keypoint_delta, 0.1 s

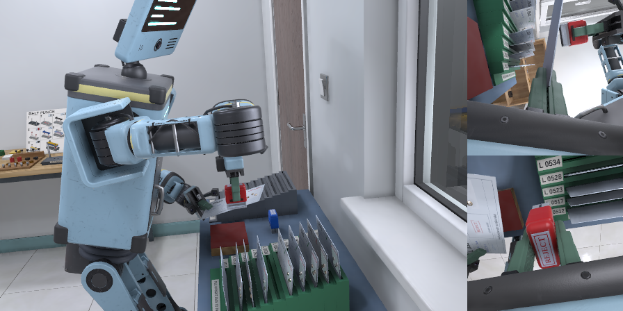R -32 446 1163, 0 100 3, 11 3 -99, 26. L -125 553 1338, 46 -13 -88, -38 -92 -7, 0. Base. Camera 681, -2 27 96, 100 8 0

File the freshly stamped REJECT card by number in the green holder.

R509464467501501470495499522 L531486499473502488477500489
